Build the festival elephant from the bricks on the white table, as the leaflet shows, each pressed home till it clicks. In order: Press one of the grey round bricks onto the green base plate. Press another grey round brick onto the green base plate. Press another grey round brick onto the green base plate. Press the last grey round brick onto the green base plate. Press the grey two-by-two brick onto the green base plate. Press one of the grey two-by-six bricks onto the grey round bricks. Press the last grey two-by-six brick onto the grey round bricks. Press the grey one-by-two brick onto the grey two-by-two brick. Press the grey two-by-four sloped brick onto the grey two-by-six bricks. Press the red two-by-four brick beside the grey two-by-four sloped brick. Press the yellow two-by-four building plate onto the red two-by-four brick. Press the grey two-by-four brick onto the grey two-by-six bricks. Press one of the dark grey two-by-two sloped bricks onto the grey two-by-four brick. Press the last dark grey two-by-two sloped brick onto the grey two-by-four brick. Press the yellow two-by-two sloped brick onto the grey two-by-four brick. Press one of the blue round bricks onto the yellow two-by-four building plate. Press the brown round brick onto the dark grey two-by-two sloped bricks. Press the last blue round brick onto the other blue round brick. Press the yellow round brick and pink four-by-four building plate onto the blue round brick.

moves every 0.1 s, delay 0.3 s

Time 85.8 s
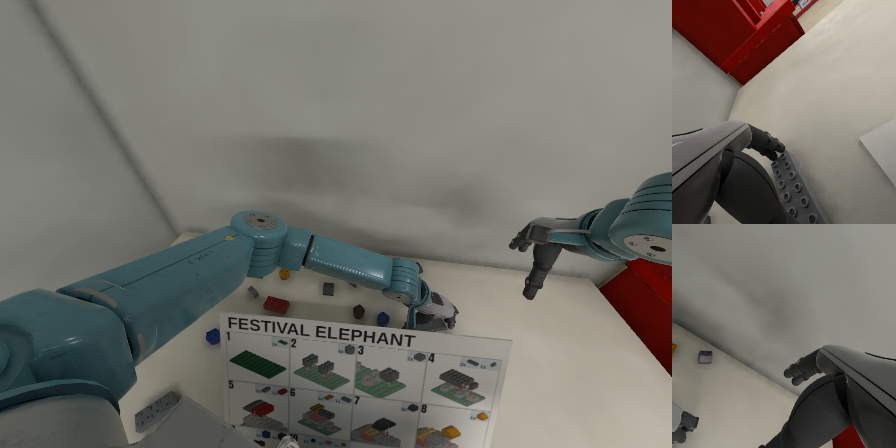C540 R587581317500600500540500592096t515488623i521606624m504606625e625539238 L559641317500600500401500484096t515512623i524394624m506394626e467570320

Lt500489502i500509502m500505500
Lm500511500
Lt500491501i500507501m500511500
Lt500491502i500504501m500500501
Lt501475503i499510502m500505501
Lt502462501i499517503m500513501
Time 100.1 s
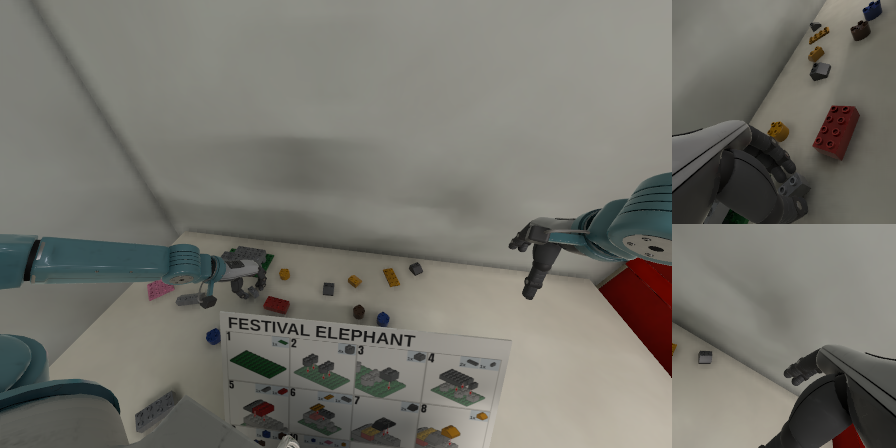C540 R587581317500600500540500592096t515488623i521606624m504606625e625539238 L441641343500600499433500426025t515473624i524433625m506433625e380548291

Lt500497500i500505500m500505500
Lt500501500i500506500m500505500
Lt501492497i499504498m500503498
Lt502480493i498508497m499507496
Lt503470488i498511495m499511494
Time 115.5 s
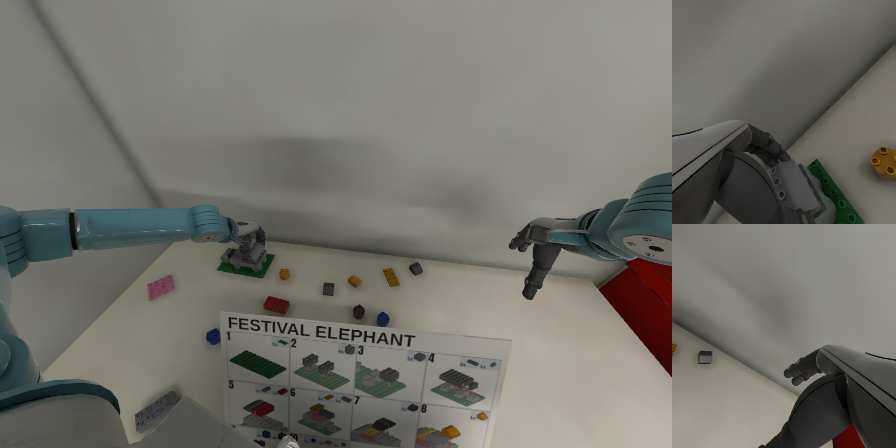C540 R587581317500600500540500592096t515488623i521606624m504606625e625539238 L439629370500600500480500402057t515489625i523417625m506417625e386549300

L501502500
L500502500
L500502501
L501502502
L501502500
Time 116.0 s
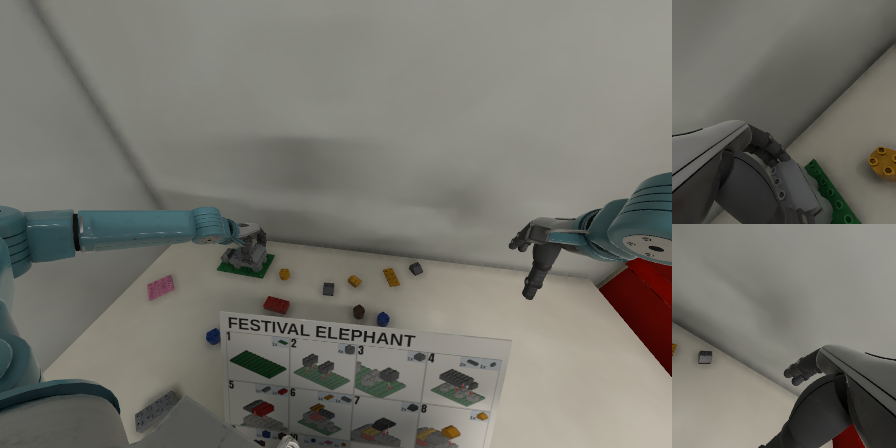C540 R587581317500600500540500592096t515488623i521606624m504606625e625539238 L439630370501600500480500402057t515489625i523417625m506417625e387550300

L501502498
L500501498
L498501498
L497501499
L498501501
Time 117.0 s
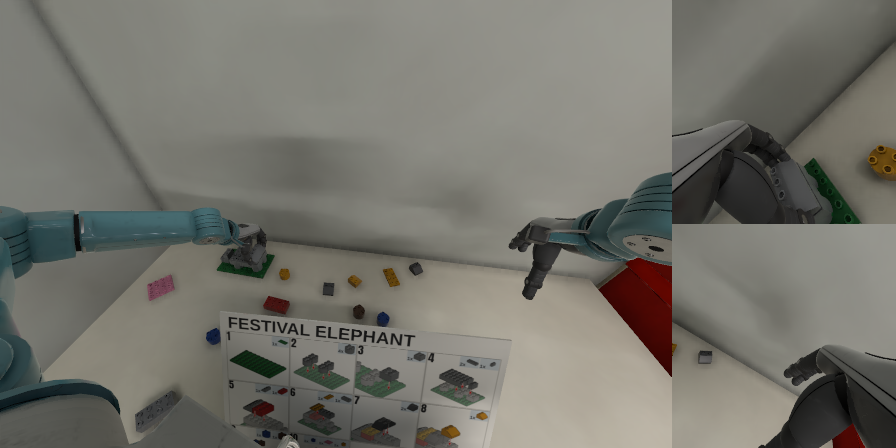C540 R587581317500600500540500592096t515488623i521606624m504606625e625539238 L439630371501600500480500402057t515489625i523417625m506417625e387550300

L500506499
hold
L500506500
hold
hold
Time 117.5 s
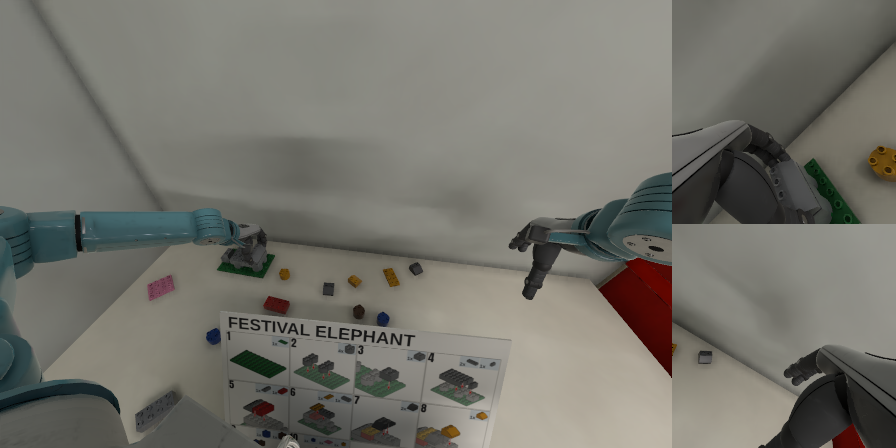C540 R587581317500600500540500592096t515488623i521606624m504606625e625539238 L439631371501600501480501402057t515490624i523417625m506417625e387550301

L500504499t501475496i500512499m500512498
L500502499t500491500i500504500m500504500
L500501500t500501500i500499500m500499500
L500500500t500501500i500499500m500499500
Lt500501500i500498500m500499500
Lt500502500i500498500m500498500
Lt500506500i500495500m500495500
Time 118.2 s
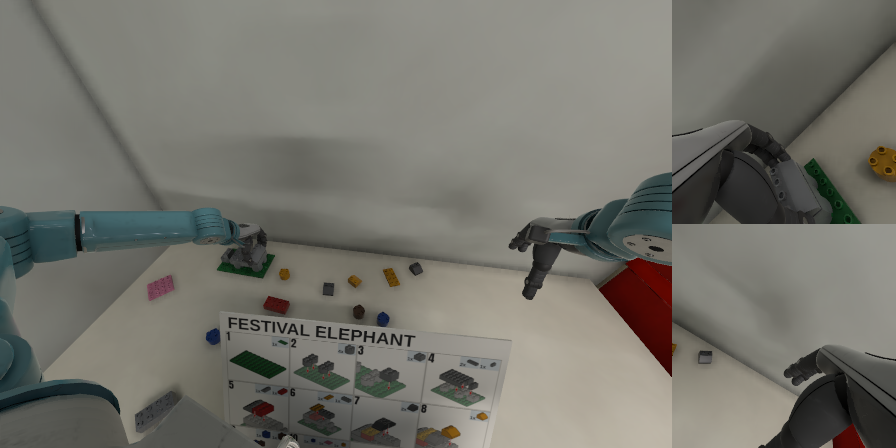C540 R587581317500600500540500592096t515488623i521606624m504606625e625539238 L439630370501600500480500402062t515492624i523415625m506415625e387550300

Lt500507500i500493500m500492500
Lt500504500i500496500m500495500
L500498500m500499500
L500494500t500499500
L501488500500500501500
L501483500
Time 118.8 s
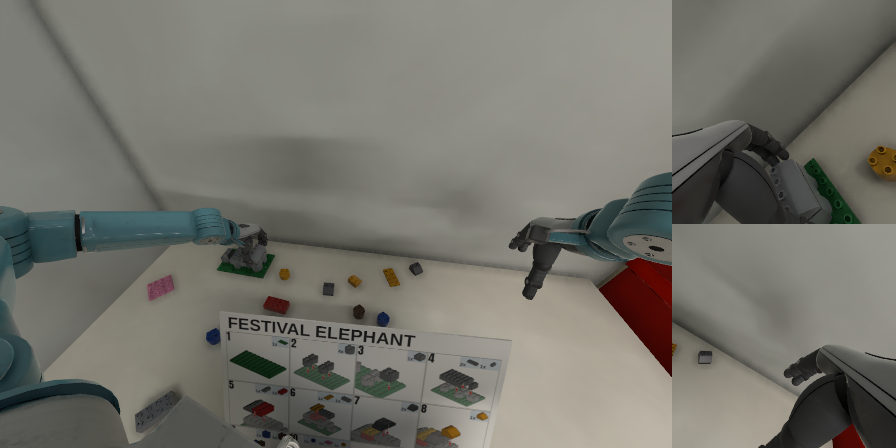C540 R587581317500600500540500592096t515488623i521606624m504606625e625539238 L439630370501600500480500402075t515498625i523409625m506408625e387550300

L501483502t500496500i500504500m500504500
L501491507i500505500m500505500
L503497512t500496500i500505500m500505500
L504500515t500496500i500504500m501504500
L504500515t500495500e509499511
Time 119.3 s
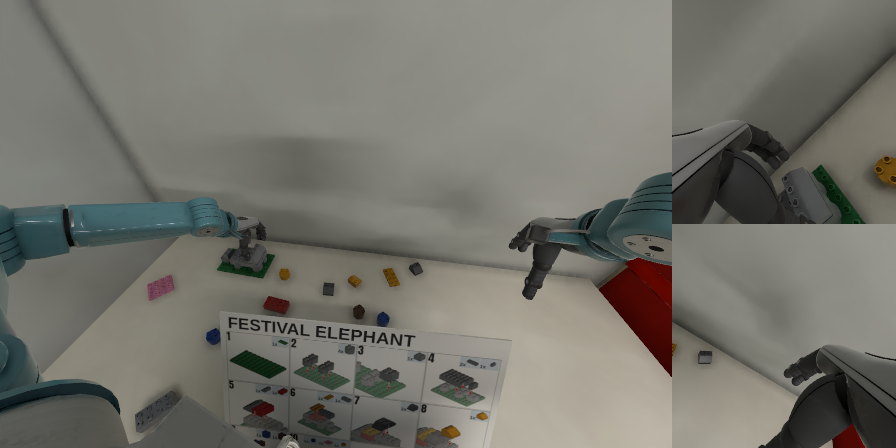C540 R587581317500600500540500592096t515488623i521606624m504606625e625539238 L439624372500600500480500402068t515495625i523412625m506412625e386548300

L503500513t500500499i501501500m500501500
L503501510t500497500i500502500m500502500
L501506506t499500500i501500500m499500500
L501508503t500499500
L500508501t500501500i500499500m500499500
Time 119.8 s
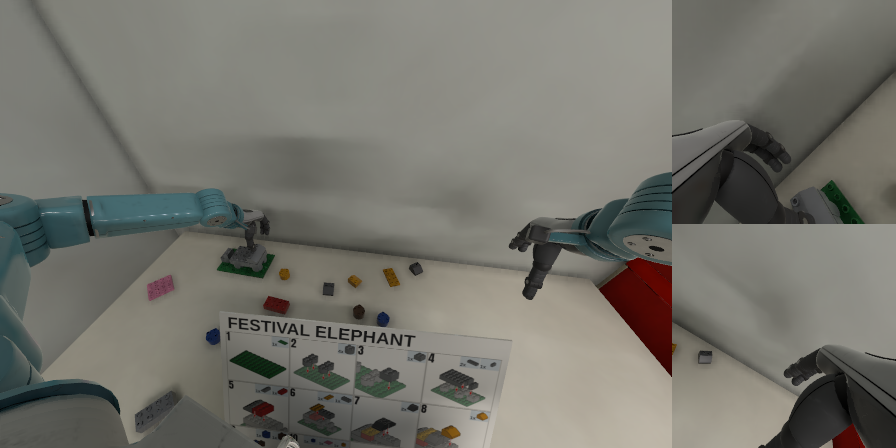C540 R587581317500600500540500592096t515488623i521606624m504606625e625539238 L441624379500600500480500402060t515491624i524416625m506416625e390549304

L500507500
L500506499
L499509499
L499512499
L498514499
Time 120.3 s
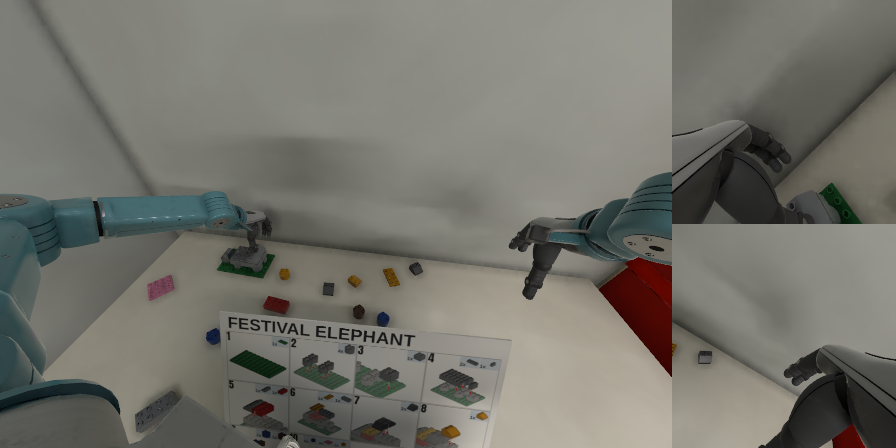C540 R587581317500600500540500592096t515488623i521606624m504606625e625539238 L441626380500600500480500402060t514491624i524416625m506416625e392550306

L498515499t502499501
L498516498t503498501
L497515498t504498501
L496515498501500500500t505498501
Lt506498501
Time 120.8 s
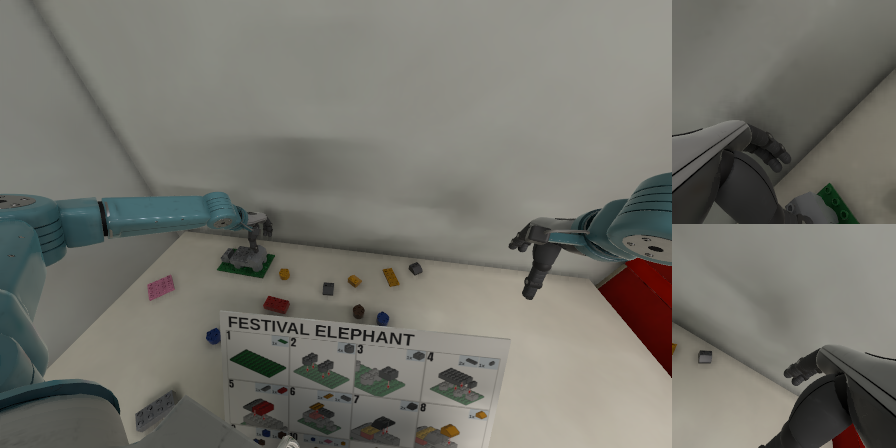C540 R587581317500600500540500592096t515488623i521606624m504606625e624539238 L442627380500600499480499402061t512492624i524416625m506416625e392550307

Lt506498501
L497514498t506498501
L497510498t507498501
L497505498t507498501
L498500499
L499495499t506499501
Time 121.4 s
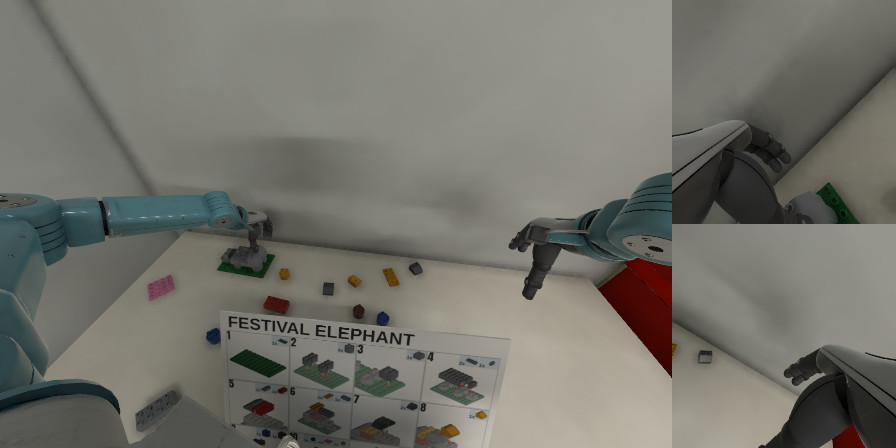C540 R587581317500600500540500592096t515488623i521606624m504606625e625539238 L442627380499600498480498402060t513491624i524416625m506416625e392550307

L500489500t504500500
L501486498501502499500t498506500i500495500m500495500
L504491493500508500500t496510499i500492500m500492500
L506498487500515500500t496508499
L510503481500522500500
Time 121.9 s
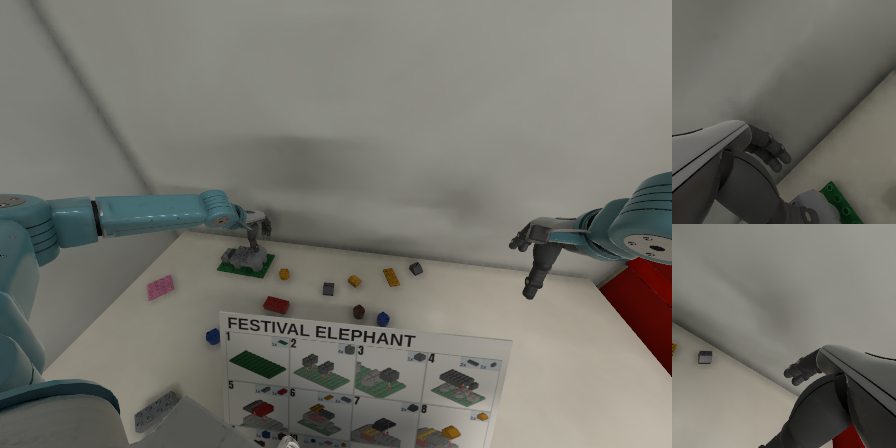C540 R587581317500600500540500592096t515488623i521606624m504606625e625539238 L441624379500600500480499402059t520489625i524415625m506415625e390549304

L512506476500527500500
L513508472500530499500t499501500
L513509470500531499500
L513509470500532500500
L514508469499532500500
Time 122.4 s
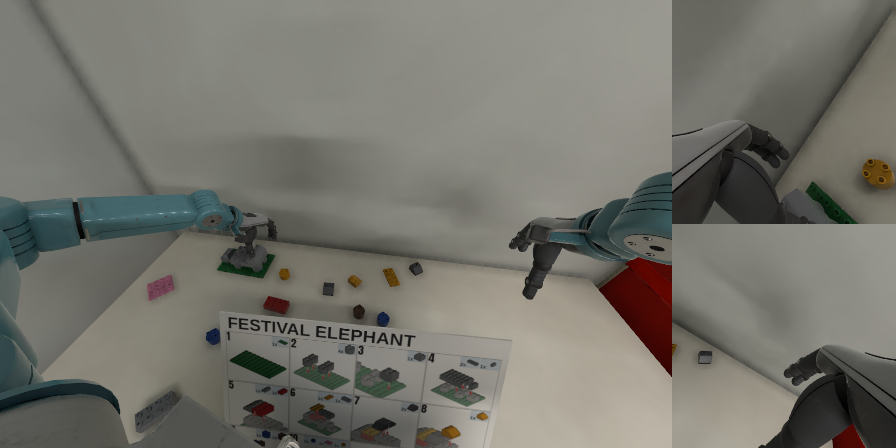C540 R587581317500600500540500592096t515488623i521606624m504606625e625539238 L446624370499600500445500416075t516498624i524408625m506408625e387548300

L513507469499532500500
L513507468500533500500
L513507467500533500500
L512506468499531500500
L510505471499528500500e505501506
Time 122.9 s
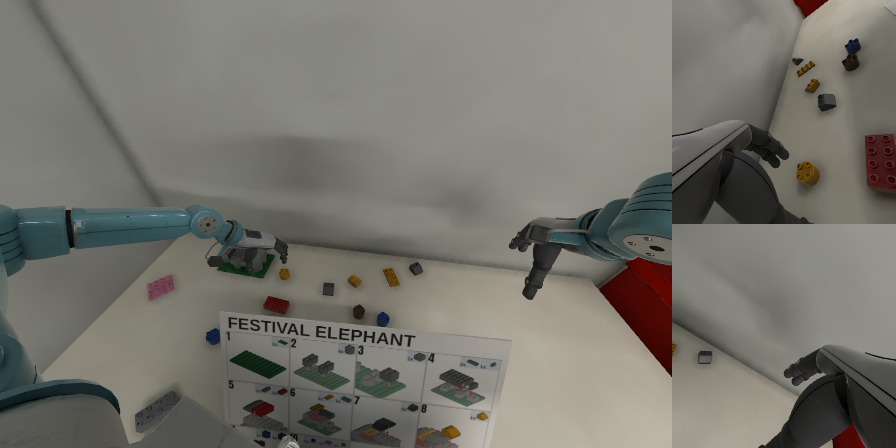C540 R587581317500600500540500592096t515488623i521606624m504606625e625539238 L453628353499600500408500461076t515499624i524408625m506408625e386549299

L508505475499525500500
L507505480500520500500
L506506484500515500500
L504506489499511500500
L502505493499507500500
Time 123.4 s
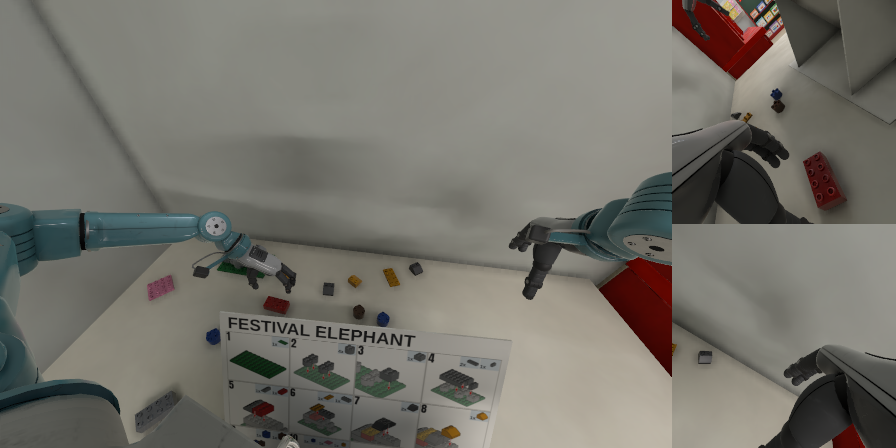C540 R587581317500600500540500592096t515488623i521606624m504606625e625539238 L459631338499600500401499513076t515499624i524408625m506408625e389551302

hold
hold
hold
L500506500
L499512500
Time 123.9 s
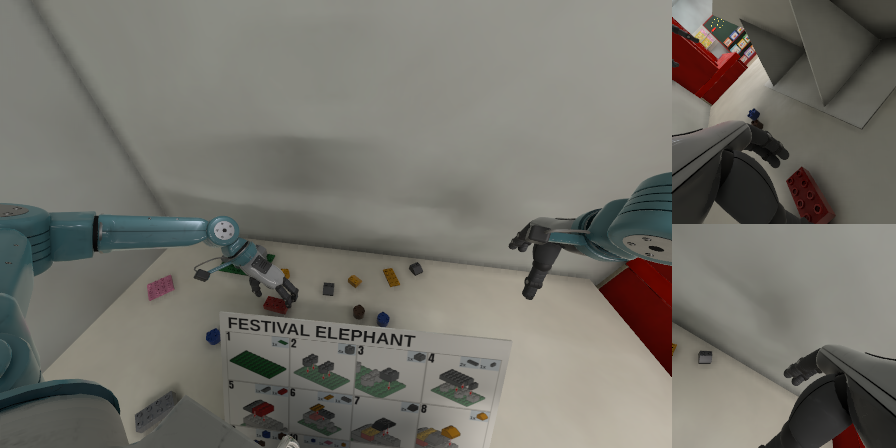C540 R587581317500600500540500592096t515488623i521606624m504606625e625539238 L460633333500600500404500527076t515499624i524408625m506408625e390552303

L499515500501499499500
L500514500
L500512501
L500509500
L500505500
